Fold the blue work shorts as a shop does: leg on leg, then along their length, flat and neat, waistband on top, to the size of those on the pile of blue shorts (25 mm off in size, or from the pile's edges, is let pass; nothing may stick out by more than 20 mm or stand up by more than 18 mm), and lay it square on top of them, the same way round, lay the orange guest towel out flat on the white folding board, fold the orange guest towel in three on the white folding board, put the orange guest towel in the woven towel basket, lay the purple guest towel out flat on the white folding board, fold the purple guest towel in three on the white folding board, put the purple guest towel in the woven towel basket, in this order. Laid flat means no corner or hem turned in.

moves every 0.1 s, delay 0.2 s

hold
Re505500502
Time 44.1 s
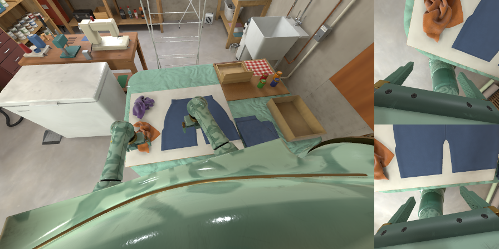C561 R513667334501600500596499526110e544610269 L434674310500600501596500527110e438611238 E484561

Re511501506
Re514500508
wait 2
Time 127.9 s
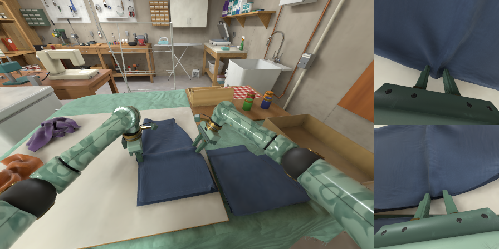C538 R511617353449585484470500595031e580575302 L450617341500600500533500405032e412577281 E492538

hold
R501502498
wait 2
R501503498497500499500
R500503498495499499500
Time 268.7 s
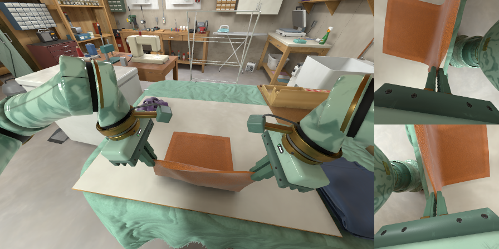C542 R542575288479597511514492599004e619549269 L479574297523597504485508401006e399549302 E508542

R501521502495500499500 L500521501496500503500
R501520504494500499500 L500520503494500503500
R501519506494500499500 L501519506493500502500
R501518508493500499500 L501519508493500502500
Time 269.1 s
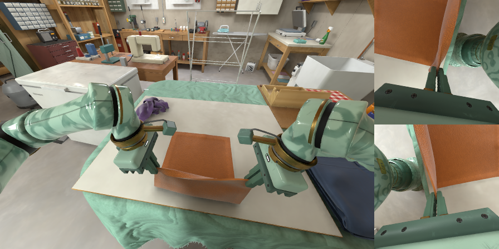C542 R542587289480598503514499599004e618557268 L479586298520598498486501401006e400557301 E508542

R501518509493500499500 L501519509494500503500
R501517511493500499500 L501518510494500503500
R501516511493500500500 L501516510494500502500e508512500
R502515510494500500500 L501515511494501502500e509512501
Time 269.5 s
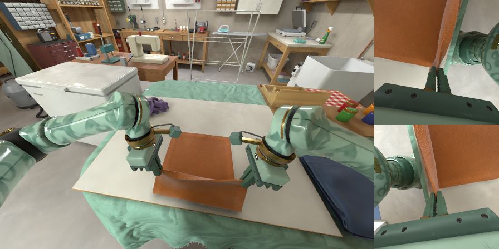C542 R542596292482598493514510599004e616562268 L479595301516598488486490402006e402562300 E508542

R502514510494500499500 L502514510494501502500
R501513511494500499500 L502513510494500502500
R501511511494500500500 L501512511494500502500
R501511511494500500500 L501512511495500502500
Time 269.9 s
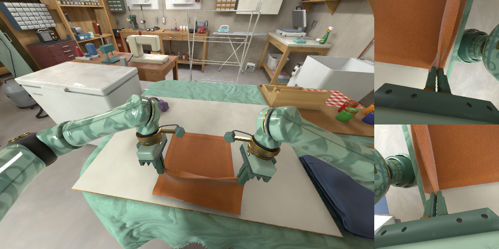C542 R543603297482597482514520597004e613566270 L480602306512597478486480403006e405567300 E508542

R502510511495500500500 L502511510495500502500
R502509510495499500500 L502510510495500502500
R501509509495500500500 L501508510496500501500
R501508509496500500500 L501508509496500501500
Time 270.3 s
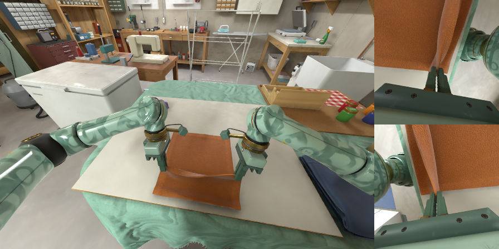C542 R544607301482595474514529595004e610567273 L480607310510595470486472405006e409569302 E508542

R501508508496500500500e491506504 L501508508496500501500
R501507507496500500500 L501507507496500501500
R501507506497500500500 L501507506497500501500
R501506506497500499500 L501506506497500501500
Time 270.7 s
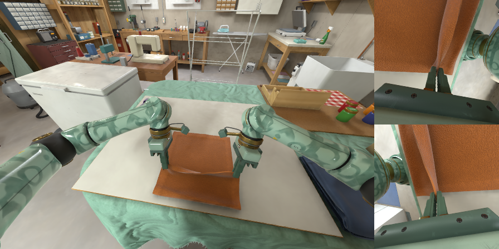C542 R544612306482593467513536592004e606569275 L481611315507593463487464408006e413570303 E508542

R501506505497500499500 L500505505497501501500
R500505505498499500500 L501505504498501501500
R500504504498499500500 L501505504498500501500
R501504504498500500500 L500504504498500501500
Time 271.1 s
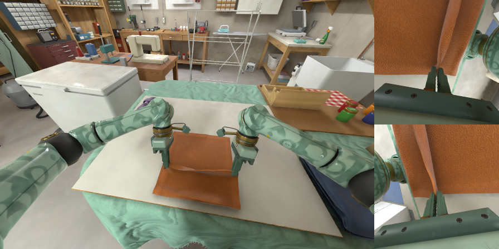C542 R545615309483591461513541590004e603570277 L481614318506590458487459410006e417570304 E508542

R501504504498500500500 L500504504498500501500
R500504503498500500500 L501504503
R500503503 L501503503499500500500
R500503503499500500500 L500503503498500500500
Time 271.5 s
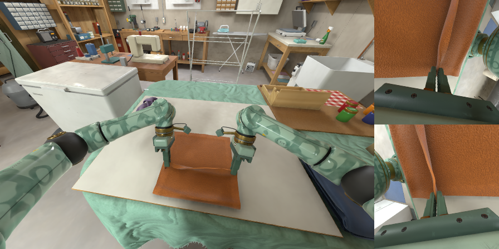C542 R545617311483589458513544589004e600571278 L482617320504589455487455411006e419571305 E508542

R500502501499500500500
hold
hold
hold
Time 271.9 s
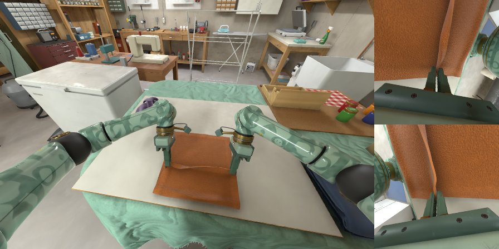C542 R545619312483588456513546588004e599571279 L482618321504588452487453413006e421571305 E508542

hold
L499500499
R500500499 L498500499
R500500498 L497501498
R500500497 L496501498
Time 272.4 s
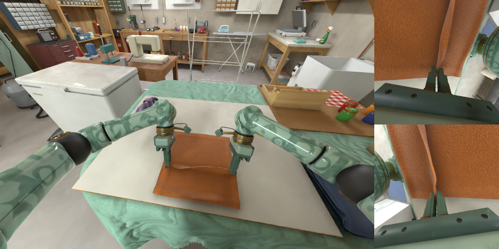C542 R545619312483588456513546588004e599571279 L482618321504588452487453413006e421571305 E508542

L496500498
R500501498
L498500499
hold
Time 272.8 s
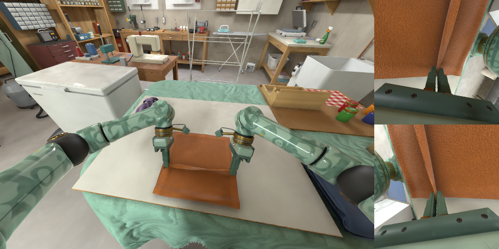C542 R545619311483588456513546588004e599571279 L481619321504588452487453413006e419571305 E508542

hold
hold
R500499500500500500506 L500500500500500501504
hold
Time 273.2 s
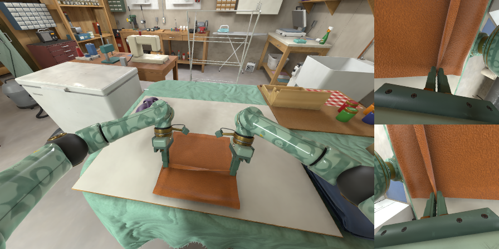C542 R545619311483588456513546588004e599571279 L480619320504588452487453413006e419571304 E508542

L500499500
hold
R499499499500500500511 L501499500500500500511
R500499500
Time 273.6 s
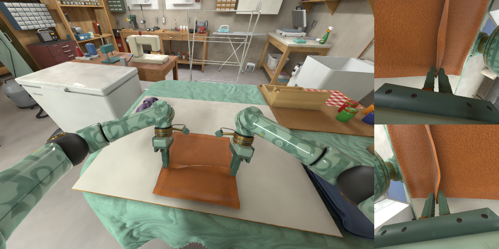C542 R545619311483588456513546588010e599571279 L480619321503588452488453413010e419571305 E508542

R500499501 L501499500
R500499502 L500498502501500499500
R500498504501500500500 L500498504
R500498506 L501499506501500500500
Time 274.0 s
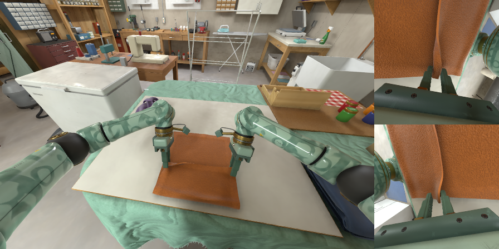C542 R545619312483588456513547588021e599571279 L481619321503588452488453413021e420571305 E508542

R501498508501500499500 L502498507
R502498509502500499500 L501498509502500500500
R502497510 L501497510
R501497510501500500500 L502497510
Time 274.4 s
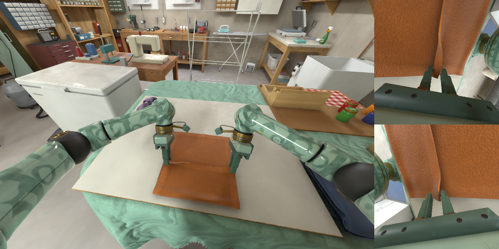C542 R545618315483589457513545588021e598570280 L481618324504588454487454412021e421570305 E508542

R501496510503500500503 L502496510503500499503e505500501
R501494511505500500500 L501494510505500499500e502501500
R501490511507500500500 L501491511507500499500
R502488511507500499500 L502488512507500498500
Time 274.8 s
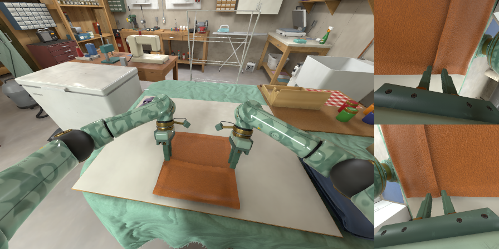C542 R546617319483590459513543589024e596569281 L482617328505590456487457411024e423570306 E508542

R502487512507500499504 L502487512507500498504
R502487513507500500500 L502487513507500499500
R502489514507500500500 L502489514507500499500
R502493514507501499500 L502493514507500499500
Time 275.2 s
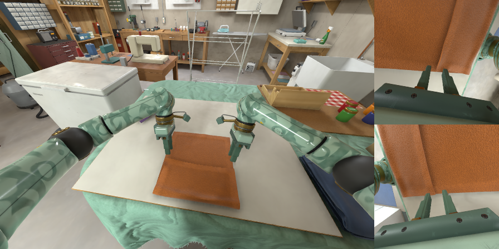C542 R547612325484594470513532594028e597567282 L482612334507594467486468406028e423568307 E508542

R502496515507501500504e496504501 L502496515506500498504
R502498516506500500500 L502498516505499498500
R502500517505500500500 L502500516505499498500
R502500518505500500500 L503500517505500499500
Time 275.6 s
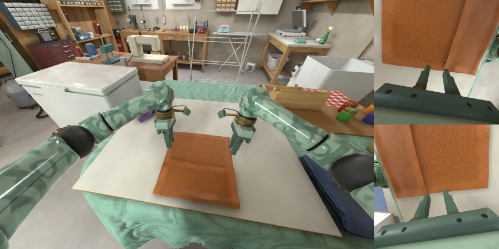C542 R548609331484596479514523596032e596566283 L483609340509596475486476404032e424567308 E508542

R503500518505500500503 L503500519505500499503
R503500519506500500500 L503499520505500498500
R502500521506500500500 L503500520505500498500
R503500522505500500500 L503500521505500499500
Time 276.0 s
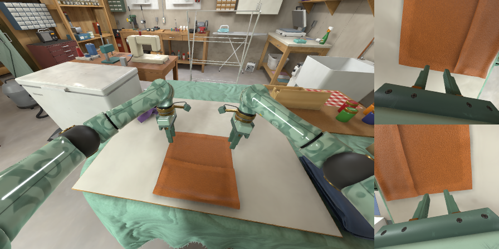C542 R549610340484598487514515598035e592567284 L485609350511598483486484402035e428567308 E508542

R503499522505501501503 L503500523506500499503
R503500523506501500500 L503500523506500498500
R502500518505500500500 L502500517
R501499508 L501500508502499500500
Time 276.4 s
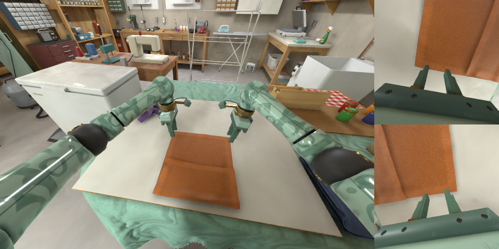C542 R551610350483598494514508599038e587566287 L486609360514599490485492401038e433567309 E508542

hold
L500499499501500500500
hold
R500500501 L500500501
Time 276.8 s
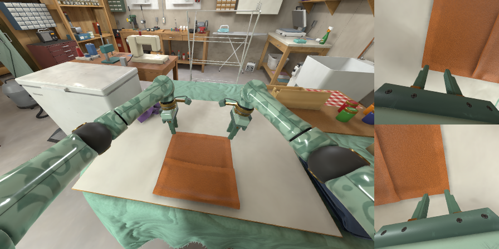C542 R551610354484599497514505599038e585566288 L487610363514599492486494401038e436566310 E508542

R500502504 L501501504
R501504507 L502503507
R501506509 L503506510
R501509509499500500500 L503508511499500500500
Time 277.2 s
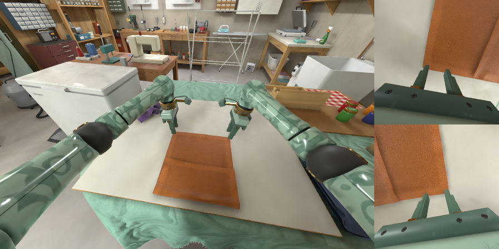C542 R551610355483599497514505599038e584566288 L487610364514599493486495401038e437566310 E508542

R501512509 L503511512
R501513508 L502513509
R501514504500500500500 L501514505500500500500
R500514501 L500514502
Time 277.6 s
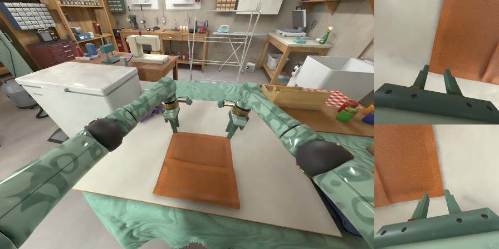C542 R552616359483599496514507599038e578564291 L488615369514599491486493401038e445563310 E508542

R500513500 L501513500
R499511500 L500511499
R500508499 L500508499
R500504499 L500505500
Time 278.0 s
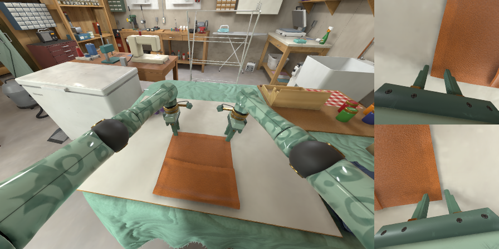C542 R552621360483598495514507599038e575565291 L488620370514599491486493401038e449563310 E508542

hold
R500500500
hold
R500500500
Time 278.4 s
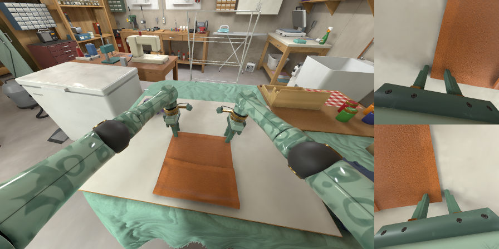C542 R552624360483599496514507599038e574566291 L488623371514599491486493401038e450564310 E508542

R500500499500500500494 L500501499500500500494
L500501498
R500500498500500500495 L500501498500500500492
L500501498
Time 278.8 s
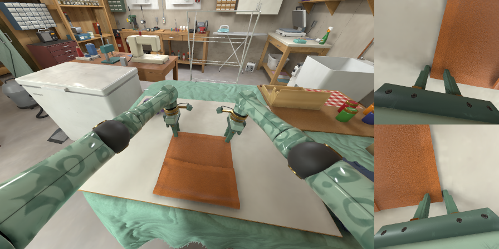C542 R552624360483599496514507599032e574566291 L488623370514599491486493401033e450564310 E508542

R499500498500500500492 L500501498500500500492
R499500498 L500501497
R500500497500500500495 L499501497500500500494
R500500497 L499501497
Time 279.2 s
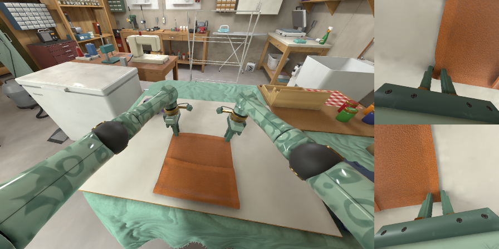C542 R552623359484599496514507599020e575566291 L488623370514599491486493401021e449565310 E508542

R500501497500500500494 L499501497500500500495
hold
R499501497500500500495 L499502498500500500497
L499501497
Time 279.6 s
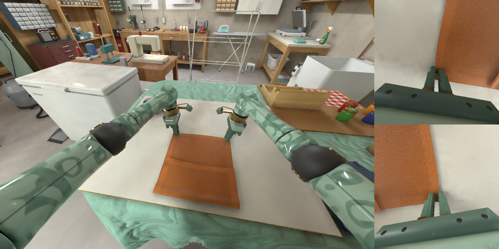C542 R552623358484599496514506599012e576567290 L488623369514599491485493401009e447566309 E508542

R500502497499500500495 L499501497
R500502497499500500495 L499502497
hold
hold
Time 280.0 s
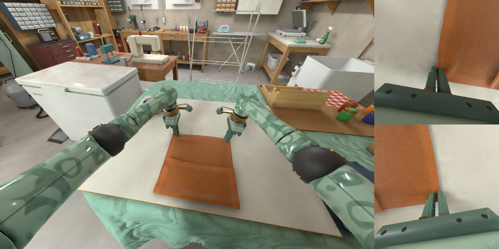C542 R551623358483599496514506599008e577568290 L488623368514599491485494401006e446567309 E508542

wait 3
R501498497 L499498497
R500495496500500500500 L498495496
R500492496501500500500 L498492496501500500500
R500490496 L499490497
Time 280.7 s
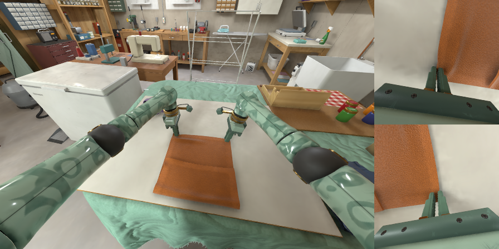C542 R551623357483599496514507599008e578568289 L488623368514599491485494401005e445568309 E508542

R499490496501500500500 L499490496
R499490496 L499490496501500499500
R499489495501500500500 L498489495
R499488494502500499500 L498488495501500500500
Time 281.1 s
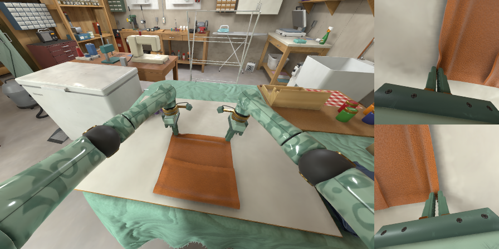C542 R551619356484599497514505599008e581569288 L488619366514599492485494401005e441568309 E508542

R500487493 L499487494502500500500
R499487492501500500500 L499486492502500500500
R499486491502500500500 L498486491502500500500
R498485490 L497486490
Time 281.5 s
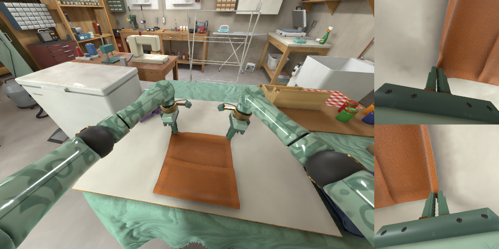C542 R551614353484599499514503599008e585569287 L487614364515599495486497401005e436568309 E508542

R498485488502500500500 L498486489502500500500
R498485487503500499500 L498486488503500500500
R498485485503500500500 L497485485503500500500
R498484482502499500500 L497483482502500499500
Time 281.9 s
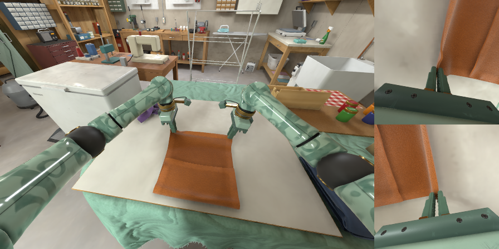C542 R550608349484599503515499599008e591568284 L487607360515599498486501401005e430568308 E508542

R498483479502499499500 L497483479503500499500e483499496
R498483477503500499500 L497483477503500500500e483499496
R497484475504500500500 L497484475503500500500
R497486474503500500500 L496486475503500500500
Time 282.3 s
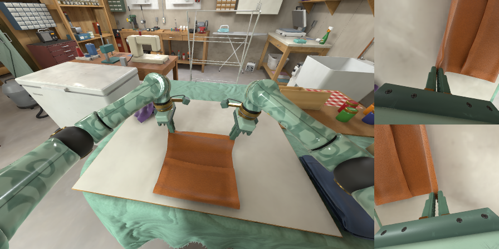C542 R549601342485599508514495599008e598567281 L485601352516599503486506401005e422568307 E508542

R496488473503500499500 L496489474503500499500
R496491472503500499500e513499491 L496492473504500499500
R496496473503500500500 L496496473504500500500
R497501474504500499500 L496500474504500500500
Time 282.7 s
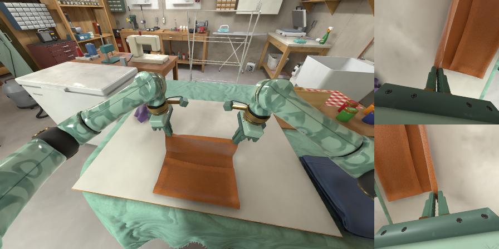C542 R547595330486598514514488598008e606564277 L484594341517598509486511402005e414566305 E508542

R497505474504500499500 L496504473504500500500
R496507473504500499500 L496508473504500500500
R497510474504500498500 L497510475504500500500
R497512475504500498500 L497512476504500500500e492511490
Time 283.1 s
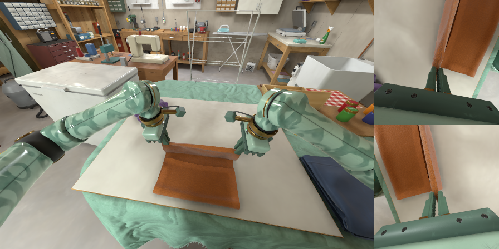C542 R546594320487597520514482597008e611566272 L482594331518597515486518403005e407566302 E508542

R497512477504500499500 L496512477504500500500e493512490
R497512479504500499500 L497511479504500500500e494510491
R497512481503500499500 L498512482503500501500e495509492
R498512483502500499500 L498512483502500501500
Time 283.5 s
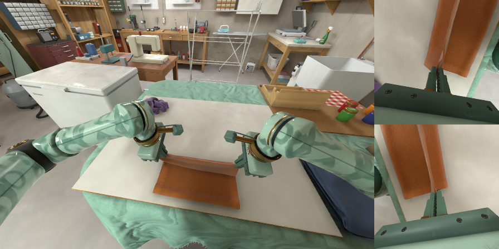C542 R544600308489596527514475596003e614569267 L480599319518596523486525404005e403571297 E508542

R498513485501500499500 L498512484502500500500
R498512487501500499500 L498512487502500500500
R498512489502500499500e499513492 L498513489502500501500
R499512490 L498513490
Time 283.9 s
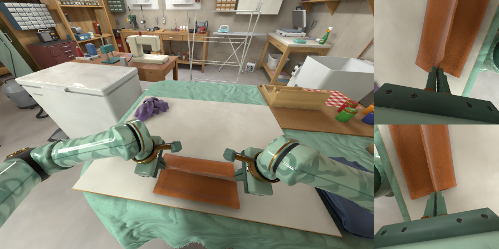C542 R543606301491595531514471595003e615573264 L479605311517595527486529405005e401575294 E508542

R499511491501500499500 L499511491501500500500
R499510493502500499500 L499510492502500500500
R499509494 L499509493
R500508494 L499508494
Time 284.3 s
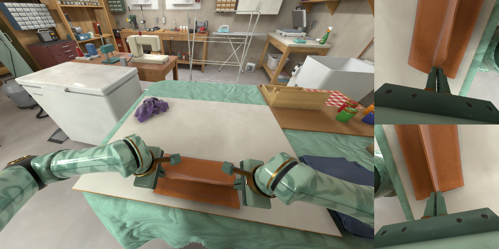C542 R542611296492594533513468594003e614578260 L479611307517594529486531406005e400579291 E508542

R500508495500501499500 L499508496500500501500
R499507496 L499507497
R499507497500500499500 L500507496500499501500
R500506497 L500506496
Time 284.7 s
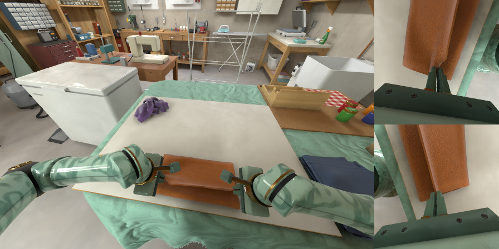C542 R542615294493594534514467593003e614581258 L478615305516594530486533406005e399582288 E508542

R500504498 L500503498
hold
hold
hold
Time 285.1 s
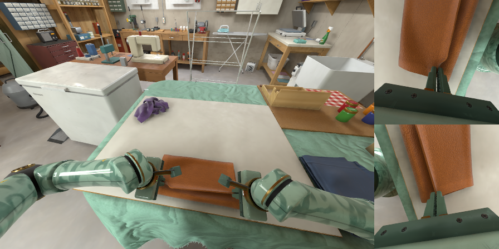C542 R542618293494594534513467593003e614583257 L478617303515594530487532406005e400583287 E508542

hold
R500499498499500500500 L499500499
R500500496498500500500 L498500497499500501500
R500500495498500500500 L498500496497500501500
R500500494497500500500 L498500495497500500500
R500500494 L498500495498500500500
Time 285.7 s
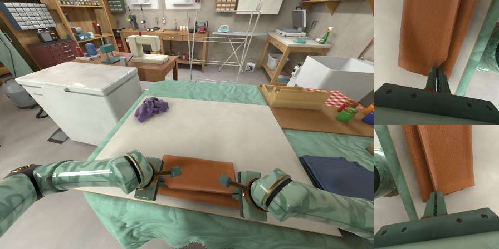C542 R542618292494594532513469594003e614583257 L478617303515594530487532406005e400583287 E508542

R499500496498500500500 L498500496498500501500
hold
hold
hold
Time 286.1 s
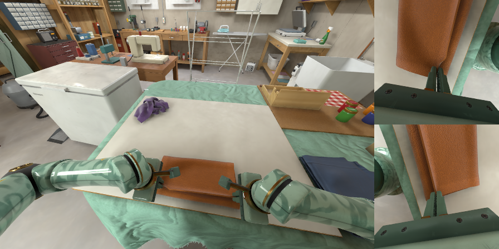C542 R542618290494595529513472595003e614582258 L477618301514596526486528405005e399582288 E508542

R501499499500500500508 L500500499499500500506
R501499499499500500519 L500499499499500500517
R500499499 L500499499499500500500
R499499499499500500500 L500499499499500500500
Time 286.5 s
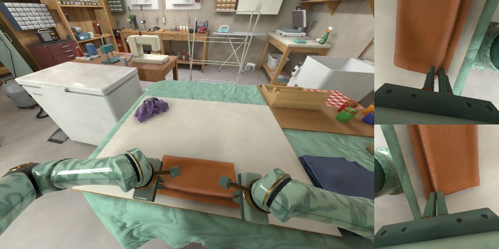C542 R542618290493596528513473595019e614582257 L477618301514596525486527405021e399582288 E508542

R499499496497500501500 L499499497497500500500
R499499493495500501500 L499498493496500501500
R499498491495500501500 L499498490495500501500
R499498489495500500500 L499498489495500501500
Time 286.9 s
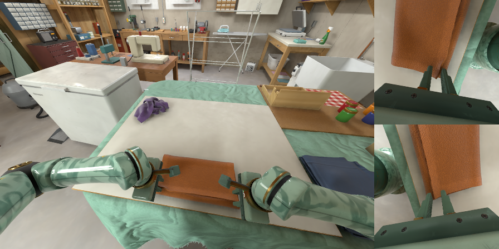C542 R542618289493596526514475596022e614581258 L477617300514596523486524404022e399581288 E508542

R499497488495500500500 L498497489495500501500
R499497490495500501503 L499496490495500500503
R499496493496500501500 L499496493495500500500
R499495496496500500504 L499496496496500501508e502498503
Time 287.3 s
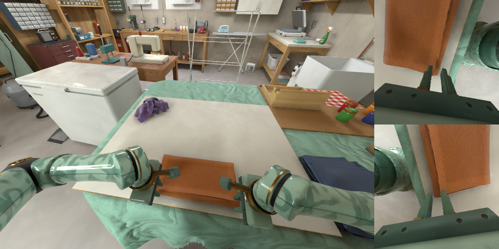C542 R541617284492598517514484598023e614579259 L476616295512598515486516402022e399579290 E508542

R499494498496500500500 L500494498497500501500
R500492499497500500506 L500491499497500501513
R500489498497500500500 L500489499497500501500
R500487498497500500505e499491508 L500488499498500501505
